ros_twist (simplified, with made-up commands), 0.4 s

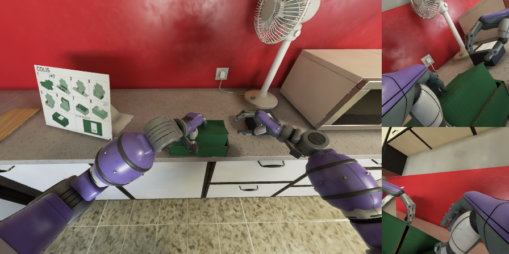R 490 -194 1022, 31 74 -60, 64 30 70, 31, tips 15 23 124, 21 69 125, 4 68 125, -12 69 122. L 468 -34 1001, 25 -24 -94, -83 44 -34, 74, tips 16 0 125, 20 -89 125, 3 -89 125, -12 -84 122. Base. Head 0 46. Camera 133 0 1386, 69 0 -72, 0 -100 0

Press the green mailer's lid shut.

right_twist: {linear: {x: 0.012, y: -0.062, z: 0.035}, angular: {x: -0.37, y: 0.45, z: -0.39}}
right_gripper: {position: 0.030}
right_thumb: {thumb_x: 0.000, thumb_y: 0.000, thumb_z: 0.000}
right_index: {index_x: 0.000, index_y: 0.000, index_z: 0.000}
right_middle: {middle_x: 0.000, middle_y: 0.000, middle_z: 0.000}
right_ring: {ring_x: 0.000, ring_y: 0.000, ring_z: 0.000}
left_twist: {linear: {x: -0.062, y: 0.001, z: -0.020}, angular: {x: 0.00, y: 0.00, z: -0.05}}
left_gripper: {position: 0.064}
left_thumb: {thumb_x: 0.003, thumb_y: -0.013, thumb_z: 0.000}
left_index: {index_x: 0.002, index_y: 0.013, index_z: 0.002}
left_middle: {middle_x: 0.002, middle_y: 0.006, middle_z: 0.000}
left_ring: {ring_x: 0.000, ring_y: 0.001, ring_z: -0.001}
cmd_vel: {linear: {x: 0.000, y: 0.000}, angular: {z: 0.000}}
head: {pan: 0.00, tilt: 0.00}
